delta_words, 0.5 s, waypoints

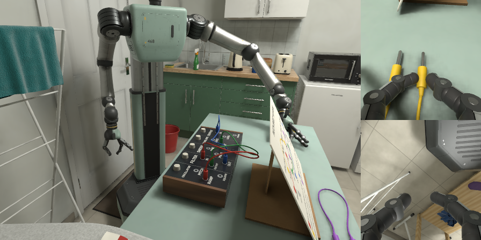R -381 654 1132, 1 99 -14, 90 5 43, 25, tips 0 -22 145, 23 102 129, 0 20 147, -23 102 129. L 482 466 923, -27 57 -77, -93 3 35, 8, tips 0 15 145, 23 -97 134, 0 -10 145, -23 -105 127. Base. Camera 1281, 1 36 93, 100 -1 0

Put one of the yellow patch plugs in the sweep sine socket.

R right 1 near 1 tipaway 0 open 1t500500500i500500500m500501500r500500500 L left 1 up 37 away 3 tipaway 1 cw 1 tipleft 1 close 8t500489496i500508506m500514494r500507506 B500500500
